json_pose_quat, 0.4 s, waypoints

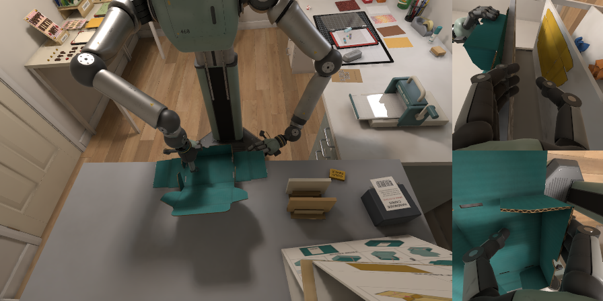R 472 -51 848, -21 7 -98, -97 -11 20, 70, tips 0 -41 144, 23 46 147, 0 46 147, -23 47 146. L 414 180 762, 50 -86 -13, -8 10 -99, 27, tips 0 24 145, 23 -22 146, 0 -22 147, -23 -22 147. Base. Camera 981 195 1666, -56 -12 -82, -5 99 -11
{"right": {"position": [0.472, -0.051, 0.848], "rotation": [0.046, 0.740, -0.664, -0.102], "gripper": 0.070, "thumb": [0.000, -0.041, 0.144], "index": [0.023, 0.046, 0.147], "middle": [0.000, 0.046, 0.147], "ring": [-0.023, 0.047, 0.146]}, "left": {"position": [0.414, 0.180, 0.762], "rotation": [0.167, -0.205, 0.722, -0.640], "gripper": 0.027, "thumb": [0.000, 0.024, 0.145], "index": [0.023, -0.022, 0.146], "middle": [0.000, -0.022, 0.147], "ring": [-0.023, -0.022, 0.147]}, "base": [0.000, 0.000, 0.000]}

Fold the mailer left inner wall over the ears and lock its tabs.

{"right": {"position": [0.470, -0.053, 0.839], "rotation": [0.051, 0.738, -0.664, -0.108], "gripper": 0.087, "thumb": [0.000, -0.060, 0.144], "ring": [-0.023, 0.046, 0.146]}, "left": {"position": [0.420, 0.180, 0.762], "rotation": [0.168, -0.206, 0.723, -0.637], "gripper": 0.028, "index": [0.023, -0.023, 0.146], "middle": [0.000, -0.022, 0.146], "ring": [-0.023, -0.023, 0.146]}}
